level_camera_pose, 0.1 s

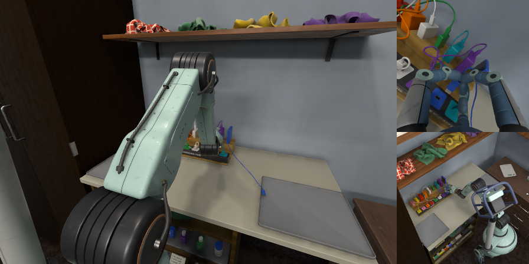R 91 409 889, 18 24 95, 97 -18 -14, 3, tips 0 -12 133, 2 3 132, -12 7 131. Base. Camera 551, 0 40 92, 100 0 0
R523602472518524595597482486003t500500500i500500500m500500500 B500500500

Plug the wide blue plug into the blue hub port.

R522605472518524595597479487000t500505497i497496496m504497498
